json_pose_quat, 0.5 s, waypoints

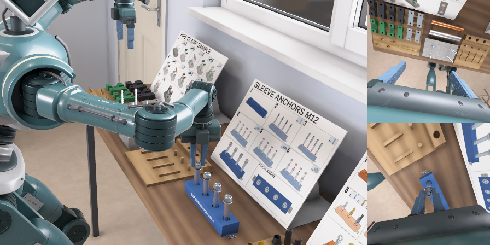R 453 -261 869, -1 0 -100, 97 -23 -1, 18. L 401 253 1089, 0 0 -100, 0 -100 0, 110. Base. Camera -84 -1330 1547, 38 82 -42, 92 -40 4
{"right": {"position": [0.453, -0.261, 0.869], "rotation": [0.004, -0.783, -0.622, 0.002], "gripper": 0.018}, "left": {"position": [0.401, 0.253, 1.089], "rotation": [0.000, 1.000, 0.001, 0.001], "gripper": 0.110}, "base": [0.000, 0.000, 0.000]}

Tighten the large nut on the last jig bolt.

{"right": {"position": [0.452, -0.261, 0.868], "rotation": [0.003, -0.845, -0.535, 0.003], "gripper": 0.000}, "left": {"position": [0.402, 0.253, 1.088]}}
